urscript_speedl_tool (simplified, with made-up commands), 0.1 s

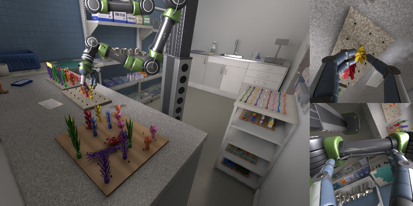R -243 -226 1255, 0 100 0, -91 0 -42, 126, tips 0 -75 146, 12 74 147, -12 74 147. L -358 316 786, -2 100 4, -27 3 -96, 19, tips 0 18 145, 12 -19 146, -12 -17 146. Base. Camera 1324, 3 45 89, 100 -6 0

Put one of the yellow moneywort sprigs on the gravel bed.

right: speedl(in_tool([0.000, 0.000, 0.000, 0.00, 0.00, 0.00]), a=5)
right: rq_move(0)
right: set_thumb([0.000, 0.000, 0.000])
right: set_index([0.000, 0.000, 0.000])
right: set_middle([0.000, 0.000, 0.000])
left: speedl(in_tool([-0.003, -0.002, 0.004, 0.00, 0.00, 0.00]), a=5)
left: rq_move(245)
left: set_thumb([0.000, 0.015, 0.011])
left: set_index([0.000, -0.019, 0.008])
left: set_middle([0.000, -0.019, 0.006])
set_base([0.000, 0.000, 0.00])
